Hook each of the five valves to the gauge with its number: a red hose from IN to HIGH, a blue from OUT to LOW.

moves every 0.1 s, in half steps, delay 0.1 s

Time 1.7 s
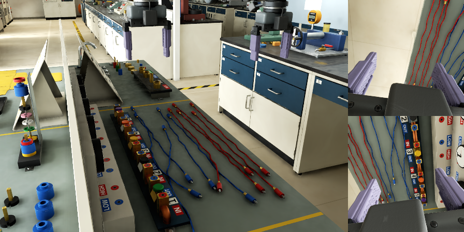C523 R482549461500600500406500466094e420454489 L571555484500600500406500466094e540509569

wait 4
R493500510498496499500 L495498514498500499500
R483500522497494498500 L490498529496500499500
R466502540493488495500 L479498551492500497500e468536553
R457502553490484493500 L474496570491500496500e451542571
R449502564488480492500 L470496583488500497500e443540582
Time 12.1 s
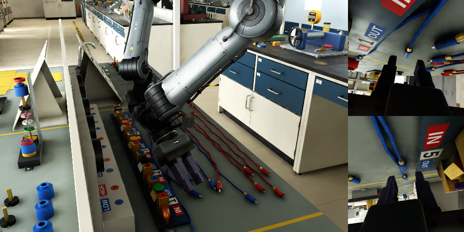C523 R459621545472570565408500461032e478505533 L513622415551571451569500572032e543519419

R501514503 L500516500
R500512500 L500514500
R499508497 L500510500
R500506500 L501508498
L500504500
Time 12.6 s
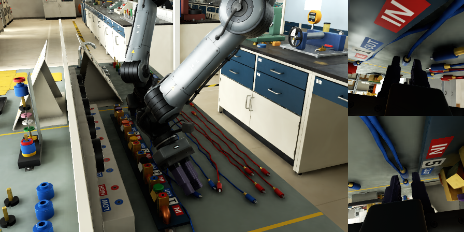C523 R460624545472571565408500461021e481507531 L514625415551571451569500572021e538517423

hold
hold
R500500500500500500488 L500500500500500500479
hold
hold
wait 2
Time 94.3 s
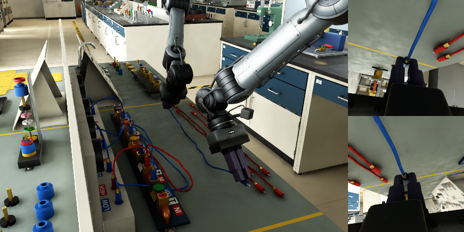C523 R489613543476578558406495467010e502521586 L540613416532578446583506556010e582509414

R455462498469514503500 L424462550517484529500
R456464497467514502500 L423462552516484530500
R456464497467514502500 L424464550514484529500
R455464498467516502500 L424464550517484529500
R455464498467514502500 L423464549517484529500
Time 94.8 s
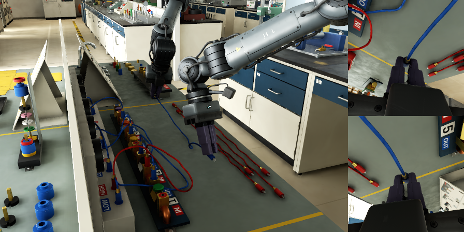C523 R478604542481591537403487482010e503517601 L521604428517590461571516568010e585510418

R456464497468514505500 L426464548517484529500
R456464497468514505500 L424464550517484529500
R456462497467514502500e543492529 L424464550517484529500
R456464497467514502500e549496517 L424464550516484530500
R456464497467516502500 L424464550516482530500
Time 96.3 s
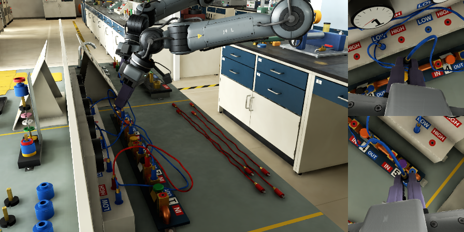C523 R448587541472586456408490538010e529512615 L456587471448585498515512598011e571523448

R478506497469514503500 L424506550515484527500
R479514498473512504500 L433514544513486523500
R484530499480510501500 L449530535512490518500
R488546499486506500500 L466546525508494513500
R496556499 L485556511503496507500
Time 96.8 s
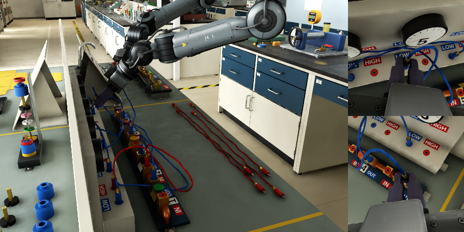C523 R443594540465572439413500550011e530514611 L437593484430572500501501600011e558524461

R500558500497502501500 L496558502
R500548500 L500548500
R501532498 L501534498
R500518500 L502518501
hold
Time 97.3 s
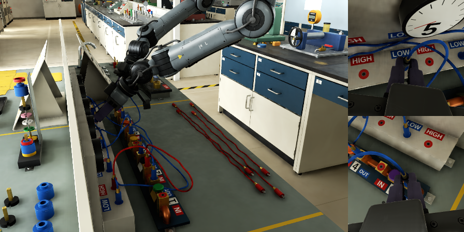C523 R443604540465571439414500550010e527516607 L437604484430571500500501600010e553523463

hold
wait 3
L499502497
hold
hold
hold
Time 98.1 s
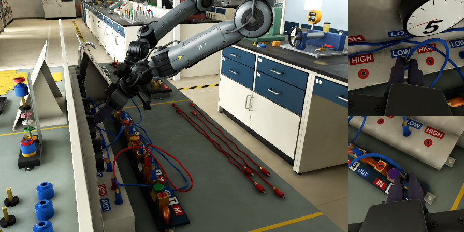C523 R443605540465571439414500550010e527517607 L437605484430571500500501600010e552523463

hold
R502506501 L502504501
R501512503 L503508502
R502512501 L502512501
R500512500 L499512502
R500512500 L500512500
R502512501 L502512501
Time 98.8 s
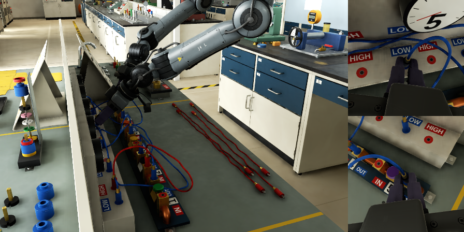C523 R443608540464571439414500550010e526517606 L437607484430571500500501600010e551523464

R504512501503500499500 L506514499501500498500
R508516503504500498500 L508518498501500496500
R509520504505500496500 L511522498500500493500
R511522505 L516526499498500492500
R513524506506500495500 L517528497498500492500
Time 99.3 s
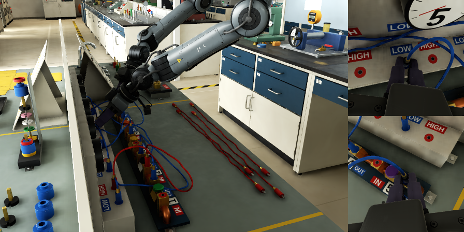C523 R443609540465571439413500550010e526517606 L437609484430571500500500600010e550523464

R515526506 L519530496
R515528506 L519534496500500490500
R515530506509500494500 L519534496
R515528506 L519530496
R517528507 L521532497
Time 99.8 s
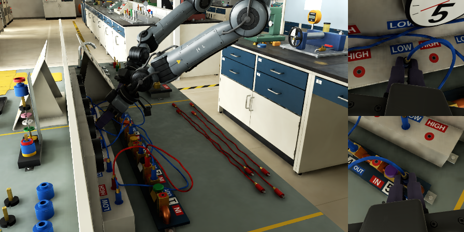C523 R443610540465571439413500550010e525517605 L437610484430571500500500600010e550523464

R519530508 L522536496498500489500
R520534509508502491500 L527540496497500486500
L528540495
L527538496499500487500
R514524507506500495500 L519528496500500490500
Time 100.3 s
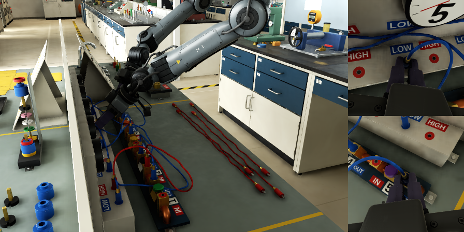C523 R443610540465571439413500550011e525517605 L437610484430571500500500600011e550523464

R507512505504500498500 L513516499499500494500
R503504502503500499500 L506504499499500497500
R499498502500500500500 L500496500500500500500
R497496501 L499494502
hold
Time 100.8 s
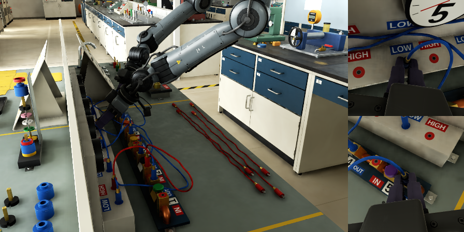C523 R443610540465570438413500550010e525518605 L437610484430571500500500600010e550523464

hold
R497496501499500502522 L499494502501500503522
hold
hold
hold
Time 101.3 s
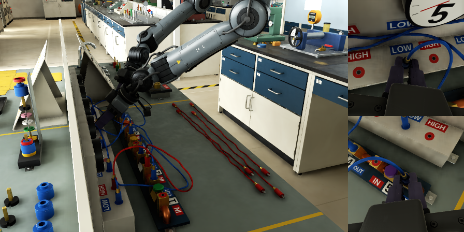C523 R442610540464570438413500550020e524518605 L437610484429571500500500600020e549523464

hold
hold
Re497498505
Re484490523 L500502500
Re471484538
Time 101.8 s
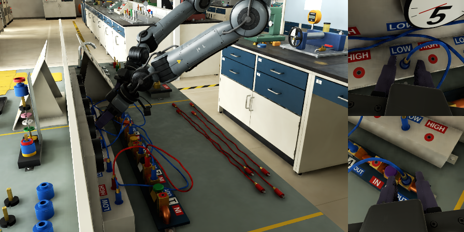C523 R443610540464570438413500550032e524517606 L437609484429570500500500600032e550523464

Re465480541
Re462480537
Re462480534
Re460480531
Re458480527
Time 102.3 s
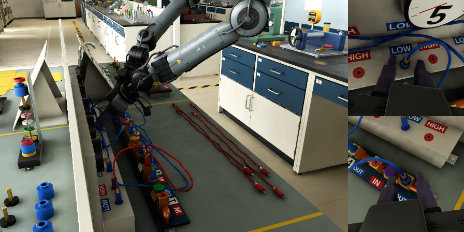C523 R442610540464570438413500550032e513511618 L437610484429570500500500600032e550523464

Re458480522
Re458480519
Re457480517
Re458480512
Re457482509
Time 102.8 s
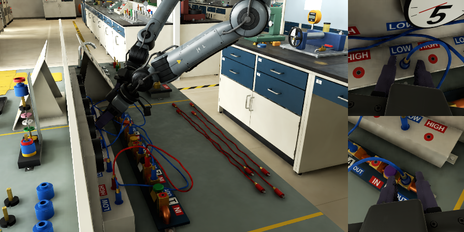C523 R442610540464570438413500550032e501505623 L437610484429570500500500600032e550523464

Re459482506
R502494504e472482510 L506496499
R507486512e489482516 L513486499
R514478519503500499500 L530474501498502496500
R521470526506498499500 L545462502496504495500
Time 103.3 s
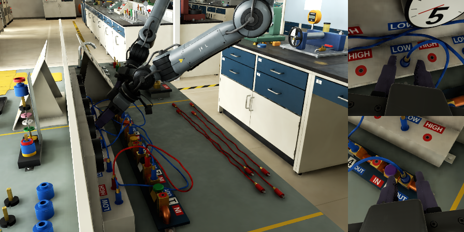C523 R444607543464571439413500550032e495500627 L440606484430571500501501600032e555523463

R522466527513494499500 L559452502492506490500
R522468525520492499500 L567446505489510485500
R520476516524490497500 L572448501488514479500
R522486510528486498500 L575456493483516476500
R525492505530486499500 L576468482481518475500
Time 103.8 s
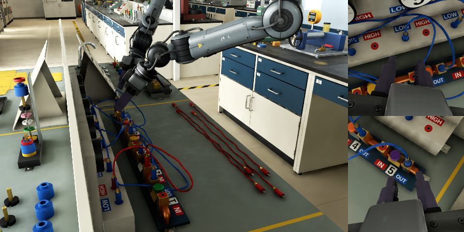C523 R449600548469580449410493543032e494492634 L457594485440580499511509599032e569523458

R531496504531486497500 L575482472482518473500e527494450
R537500503531486497500 L576494460482518473500
R538502504531486497500 L574502449480518472500
R543504505531486497500 L578506447480518472500
R541506504532486500500 L575508447482518473500
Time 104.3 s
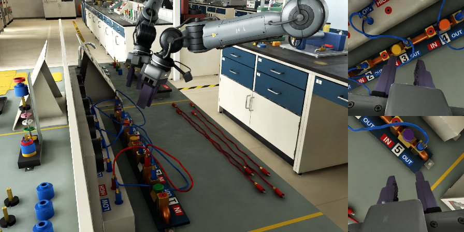C523 R460599550477594474405484526032e491492633 L480590473463592492533521592032e579520442

R541508504533486498500 L575512447482518473500
R541508504531486497500 L574514449482518473500
R538508504531488497500 L572516448482518473500
R543510505531488497500 L574520449482518473500
R543512505531486497500 L574520449482518473500
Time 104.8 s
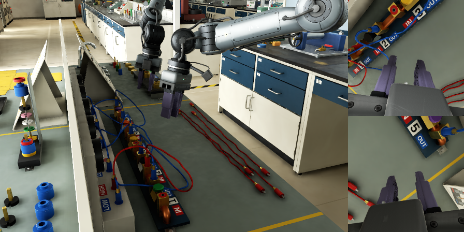C523 R471602551481598500402481508032e491499626 L500595459484597480554525580032e582515428

R540512505533486498500 L574520449481518475500
R540510505533486498500 L574520449481518475500
R542510502531488497500 L574518449480518472500
R543510505531488497500 L573518450482518473500
R541510504530486499500 L573520450482518473500
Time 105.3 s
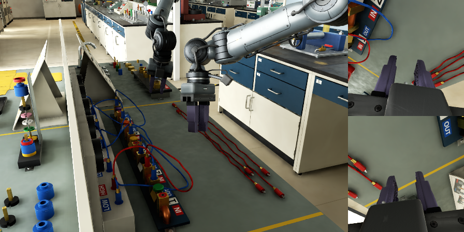C523 R481604552481595524402483491032e496508617 L518599447502594466571523566032e581511417

R541510504531486497500 L576520450482518473500
R540510505533486498500 L573520450482516473500
R543512505533486498500 L573520450482516473500
R541510504530486499500 L573518450482518473500
R541510504530488499500 L572518452482518473500
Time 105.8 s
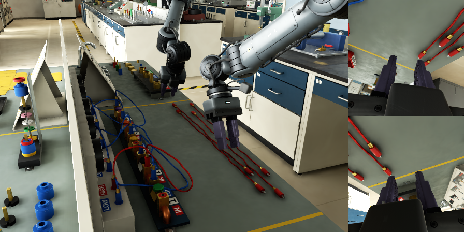C523 R493607554478585548404490474032e504517604 L539605433517584448586513550032e579506409

R541514504530488499500 L570522454484516474500
R535522502526488498500 L562528460486514478500
R525530503521490497500 L549536468490512483500
R515538503513494499500 L530544482492508490500
R509544501507498500500 L516546491496504495500
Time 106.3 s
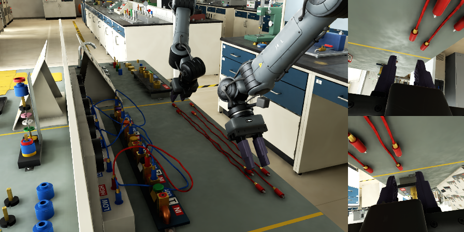C523 R502613554473572564407499462032e509521589 L555613421524572435593501536032e577506408

R503538502 L506538499
R501526498 L501526498
R500516500 L500516500
L499506502500500500500
hold
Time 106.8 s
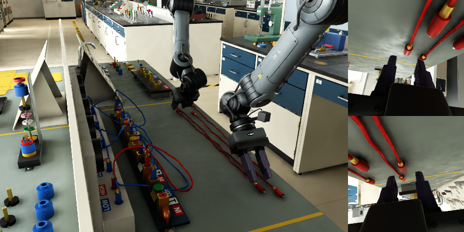C523 R502621555473570566407500462032e506522581 L556621421525571434594500535032e576510414

L500500500
R500500500500500500489 L501500498500500500489
R501504498 L500504500
R501512498500498500500 L499510502
R501516498 L499514502500498500500
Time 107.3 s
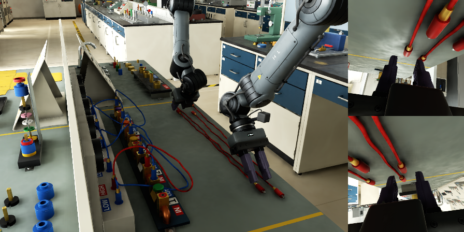C523 R503621554473570566408500462032e506522581 L556621421525571434594500535023e576511415

R501514498 L500516500
R498510499 L500516500
R494506498 L499514502
R492502497 L500508500
L498504499
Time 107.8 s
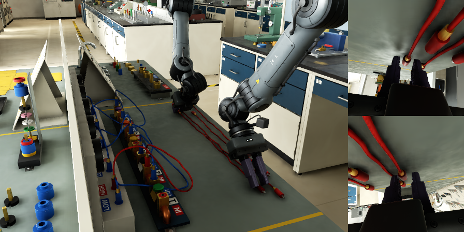C523 R502624554472570565408500461021e505522577 L556625421525571434593500536021e576513418

hold
R500502500
R500504500
R500506500
R500506500
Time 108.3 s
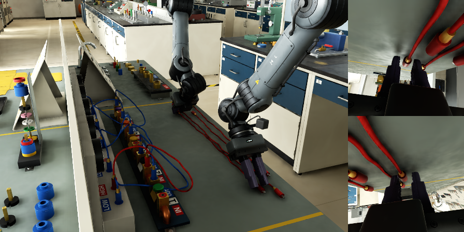C523 R502625554473570565408500461021e505522577 L556625421525571434593500536021e576513419

hold
hold
R500500500500500500479 L500500500500500500479
hold
hold
hold
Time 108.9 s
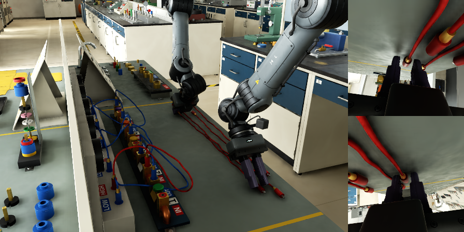C523 R502626554473570565408500461012e505522576 L556625421525571434593500536021e576513419

hold
hold
hold
hold
R500492500 L502494501
R500482500 L500484500
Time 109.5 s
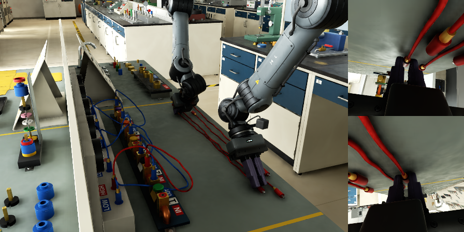C523 R502625554473570565408500461011e505522576 L556625421525571434593500536011e576513419

R498472496497502501500 L497472498502500501500
R495462489494504501500 L492462494503498502500
R488456479489506502500 L482456490507494507500
R477456470482510505500 L474456489513492513500
R469460457477514506500 L464460485518490517500
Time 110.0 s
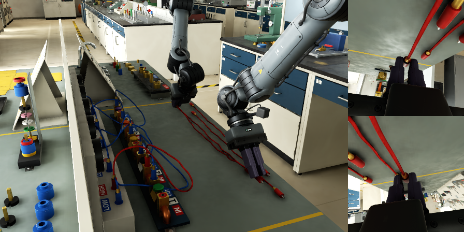C523 R500616551474575561406496465011e506522584 L553616420524575438592502538011e578508412

R465462449473518508500 L459466482520488521500
R464464446470518508500 L453468480521488522500
R464466446470518508500 L452468482521488522500e573480524
R462468445471518507500 L451466479520488524500e574488541
R462468445468520507500 L451466476520488524500
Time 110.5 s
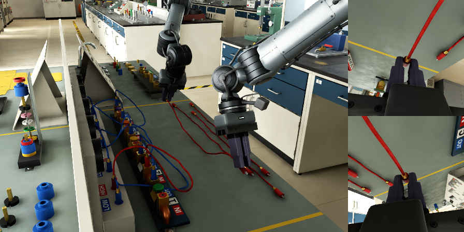C523 R490606537477587544403483484011e504520591 L541606415514589457586511550011e595500410

R462466445468520507500 L450466473520486524500
R462466445468518507500 L451466476520486524500
R462466445468518507500 L452466474519486522500
R462466445470518508500 L452466474520488521500
R462466445470518508500 L454466476521488522500
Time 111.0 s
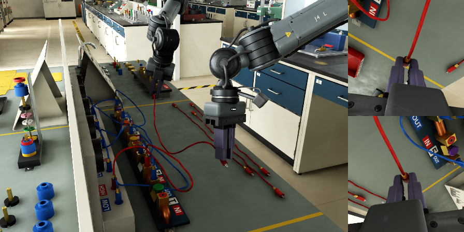C523 R480596521477595520404475508011e501519594 L528597409498597476576517563011e609504432

R465466445468518507500 L454466476521486522500
R464468444468518507500 L454468478521486522500
R464470444468518507500 L456472479521488522500
R462474442468520507500e453484494 L459478482521488522500
R462482442468520507500 L461482483522488520500
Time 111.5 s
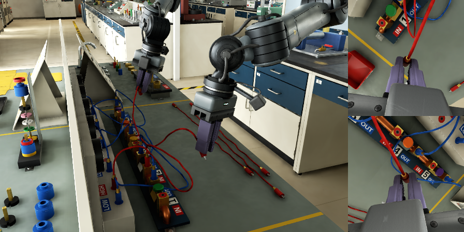C523 R470588506471596497409474533011e493517595 L516589403479598494564518575011e594517456

R459490440470518508500 L464490485522488520500
R458496437468518507500 L466496486521488522500e468508469
R461498437468518507500 L470498487521488522500e492500458
R461500437468518507500 L470498487521488522500e500496454
R458500437468518507500 L469500486521488522500e501494457
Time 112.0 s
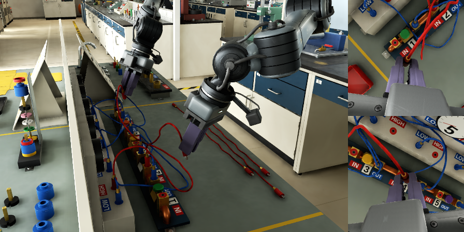C523 R458586489462589476419481556011e479512590 L506587400459591511551513585011e582521451

R458500437468518507500 L469502486521488522500e501494460
R460502438470518508500 L469502486521486522500e502494462
R461504440471518507500 L470502487521488522500e500494464
R467512446474516506500 L475510490518490520500e497494469
R472524456479514505500 L480522491516490516500e489496478
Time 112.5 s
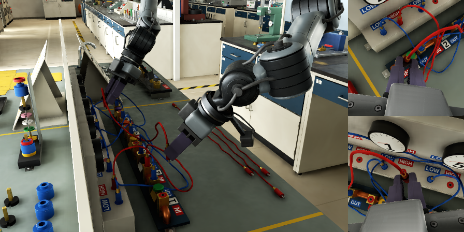C523 R447586472450577459431494573011e475511580 L498587396440577522539504592011e581519439

R483544471485508504500 L487540494509494511500
R491558484491504503500 L491554496505496506500
R496562495 L497558501502498501500
R500556500 L500552500
R502542501 L501538498
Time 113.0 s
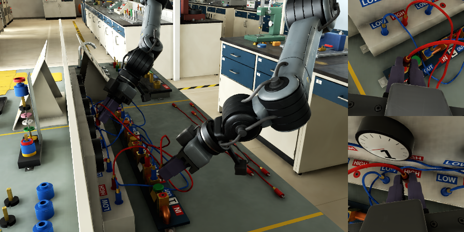C523 R443600466446571455436499577011e480514568 L495600395434571524535500594011e577519434

R502528501 L501524498
R500512500 L500512500
hold
hold
hold
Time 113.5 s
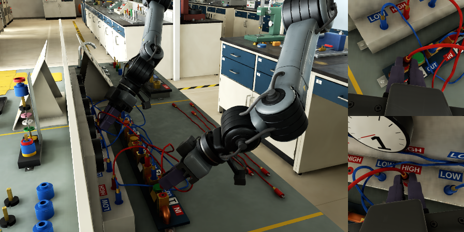C523 R443605466446571455436499577011e483515564 L495605395434571524535500594011e574519432

hold
hold
hold
hold
hold
R500506500 L500506500
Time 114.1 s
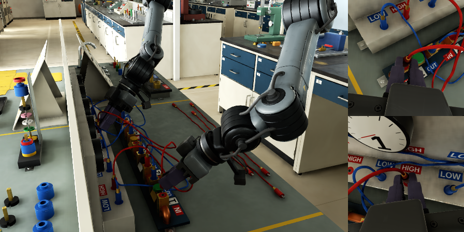C523 R443605466446571455436499577011e483515564 L495605395434571524535500594011e574519432

R500510500 L502512501
R503512499 L500512500
R503512499 L500512500
R500512500 L500512500
R499512502 L502510501
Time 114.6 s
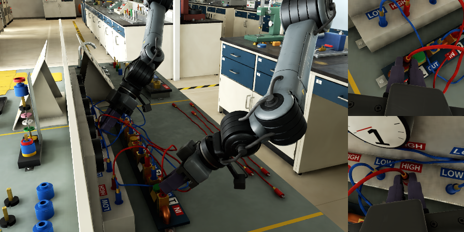C523 R444607466446571455436500576011e484515563 L495608395434571524535500594011e573518431

R502514504501500498500 L503512502501500498500
R503518507502500497500 L505516503501500496500
R505522511505500496500 L507518507499500494500
R505524513 L509522508
R507526515507500497500 L510522510500500493500
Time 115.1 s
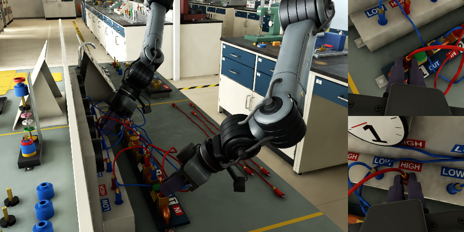C523 R444609466446571455436500577011e485515562 L495609395434571524535500594011e572518430

R508530517 L510524510
R508532517 L512526511
R509532518 L511528512498498492500
R509534518509498494500 L511530512
R509536518 L511532512
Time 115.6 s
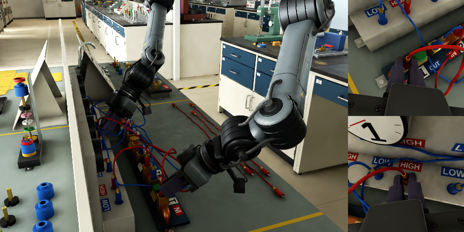C523 R443610466445570455436500577011e486516561 L495609395434571525535500594011e572518430

R510536521 L514536515500500490500
R511536522509500494500 L514532515500500490500
R511538522 L516532516
R511536522 L514530515
R509524516506498495500e493498493 L510520510
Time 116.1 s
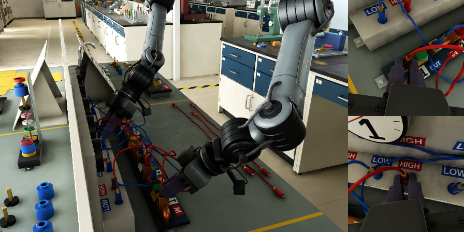C523 R443610466445571455436500577011e487516561 L495610395433570525535500594011e572518430

R506512509505498496500 L505510506499500494500
R502504504503500499500 L503504502498500499500
R500496500500500500500 L500498500499500502500
R501494498 L498496499
hold
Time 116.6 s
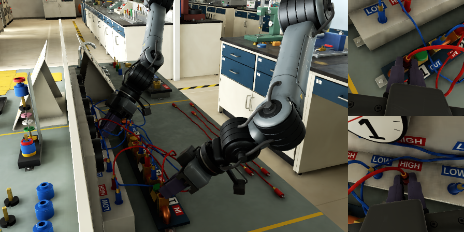C523 R443610466446571455436500577011e485516560 L495610395434571524535500594011e572519429

R501494498499500502500
hold
hold
R501494498499500502521 L498496499501500503521
hold
hold
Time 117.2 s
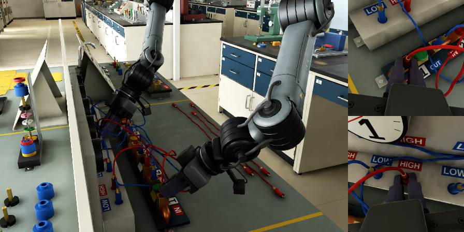C523 R443610466446571455436500577011e485515560 L495610395434571524535500594011e572518429

hold
L503500499
hold
R502500501 L503500499
R505492506 L508494498
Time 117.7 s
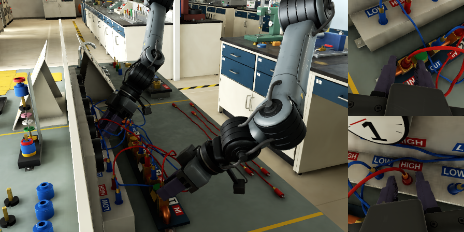C523 R444610466446571455436500577032e485515560 L495610395433570524535501594032e572518429

R514484512 L518484495
R527470521504498498500 L529474493498502496500e526502515
R540458530508494498500 L533468491495504494500e532500520
R547450537514490497500 L531468494491506489500
R552448538521486495500 L528472498486508485500
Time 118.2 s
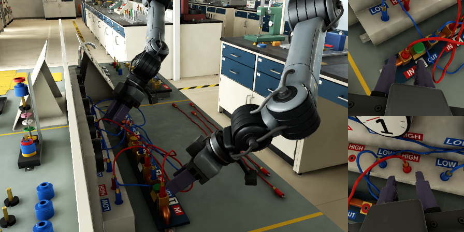C523 R451602472448573456433497575032e483515570 L501603393436573523537502593032e577518432

R551452539526484494500 L524480504482510480500
R549462546531482494500e482486541 L521488512479512478500
R543472554533480494500 L522494517479512478500
R537482559533480494500 L527498524479512478500
R533494569532480493500 L535502531479512478500
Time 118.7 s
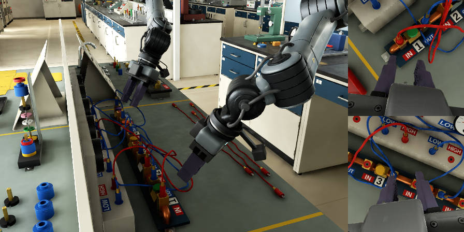C523 R464591485459586470422483560032e478512584 L508599395454588514547511587032e587517438

R531502575532480493500 L538504536479512478500
R527506577532480493500 L536504539479512478500
R528508575532480493500 L536504537479512478500
R528512575531482494500 L537506538479512478500
R527516574531482494500 L537508538479512478500
